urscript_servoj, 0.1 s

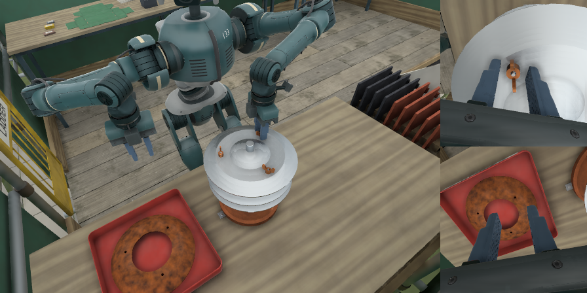R joints 126 81 -104 117 -75 106 50, 346 -370 316, 0 0 -100, 21 98 1, 33. L joints 113 9 -103 88 -67 81 149, 435 -27 270, 1 -1 -100, 96 -27 1, 32. Torso joints 383. Base. Camera 871 -412 829, -60 33 -73, 54 84 -7
servoj([2.1986, 1.4116, -1.8137, 2.0473, -1.3041, 1.8529, 0.8696]) # right
rq_move(178) # right
servoj([1.9644, 0.1560, -1.8019, 1.5333, -1.1752, 1.4196, 2.6030]) # left
rq_move(181) # left
set_torso([0.383])
set_base([0.000, 0.000, 0.0000])

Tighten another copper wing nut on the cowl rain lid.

servoj([2.1983, 1.4115, -1.8136, 2.0472, -1.3043, 1.8530, 0.8712]) # right
rq_move(255) # left
set_base([0.000, 0.000, -0.0001])
